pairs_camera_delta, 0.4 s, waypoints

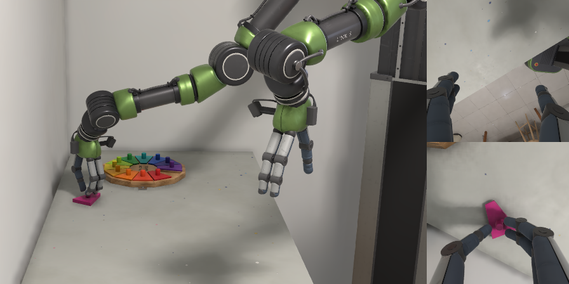R -332 120 1872, -3 96 27, 71 21 -67, 21, tips 0 -19 146, 12 19 146, -12 19 146. L 136 61 1268, -3 96 28, 56 -21 80, 126, tips 0 75 145, 12 -74 147, -12 -74 147. Base. Camera 680, 3 -96 -28

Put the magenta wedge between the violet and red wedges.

R: position x=+0 y=+8 z=+2 rotation rx=+0.0 ry=+0.0 rz=+0.1 grip=-14 thumb thumb_x=+0 thumb_y=+8 thumb_z=+0 index index_x=+0 index_y=-8 index_z=+0 middle middle_x=+0 middle_y=-6 middle_z=+0 | L: position x=+0 y=+0 z=+0 rotation rx=+0.0 ry=+0.0 rz=+0.1 | base forward=+0 left=+0 turn_left=+0.0
